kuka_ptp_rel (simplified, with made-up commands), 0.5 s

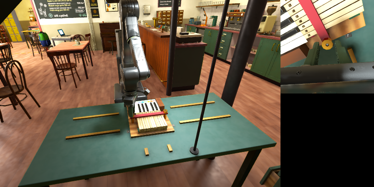R joints -6 30 101 0 49 117, 474 -22 835, -1 0 -100, 93 -36 0, 33. Torso joints 355. Base. Camera 1131 -67 1323, -86 13 -49, 16 99 -3

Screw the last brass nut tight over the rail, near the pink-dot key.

PTP_REL {A1 -2.52, A2 -8.65, A3 0.50, A4 -0.07, A5 8.00, A6 -18.96}
GRIP(72.8)
